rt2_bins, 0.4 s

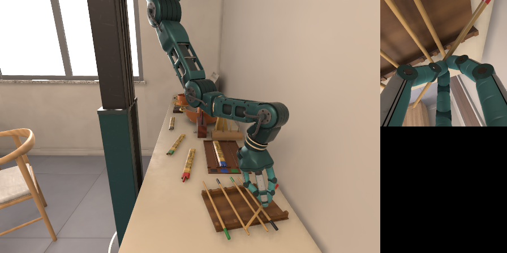R 357 -412 72, 23 -28 -93, 67 -65 36, 2, tips 0 -2 150, 11 6 155, -11 7 155. Base. Camera 107 -855 460, 8 93 -35, 100 -8 1

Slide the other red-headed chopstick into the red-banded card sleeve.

0 103 119 128 142 109 33 255 128 128 128 128 128 128 128 128 128 128 128 128
